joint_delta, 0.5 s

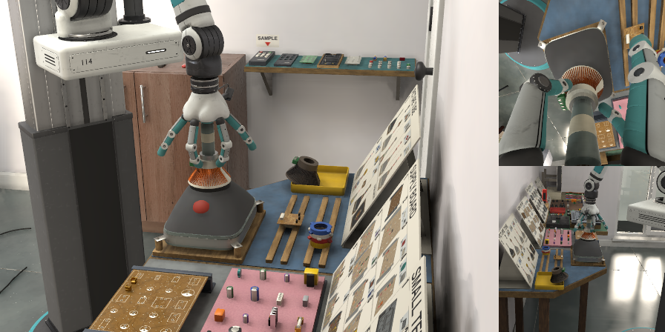R joints -11 32 123 0 25 39, 482 84 192, 0 0 -100, 89 -46 0, 59, tips 0 -38 146, 101 -33 138, 22 31 147, -22 30 146, -101 -33 138. Torso joints 809. Base. Camera 1675 -618 710, -77 52 -37, 57 82 -2

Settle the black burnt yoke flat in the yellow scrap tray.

R499393512501595500509t500495500i511496491m503503500r497504500l489496491 B500500500
